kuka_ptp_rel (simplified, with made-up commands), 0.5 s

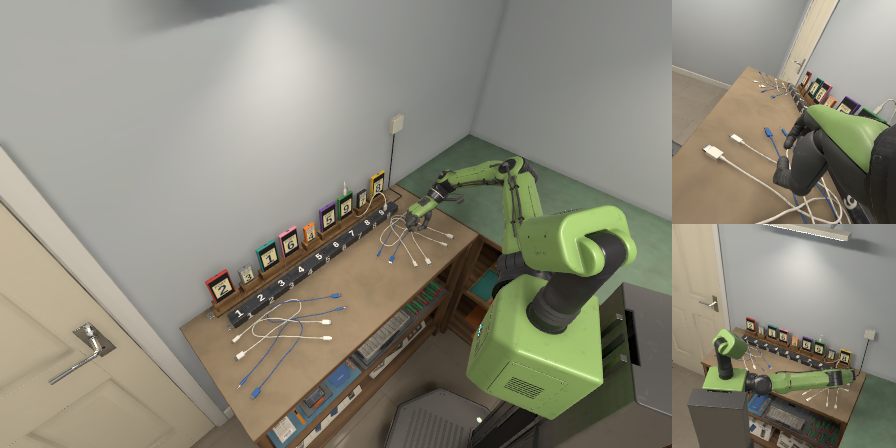R joints -47 99 69 64 71, 380 -487 67, 3 31 -95, 65 72 25, 5, tips 17 32 106, 18 62 108, 6 43 74, -10 40 66. Torso joints 688. Base. Camera 247 448 1041, 31 -62 -72, -91 -42 -3

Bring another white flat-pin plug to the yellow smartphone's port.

PTP_REL {A1 -6.27, A2 6.82, A3 10.91, A4 -14.31, A5 14.38}
GRIP(5.4)
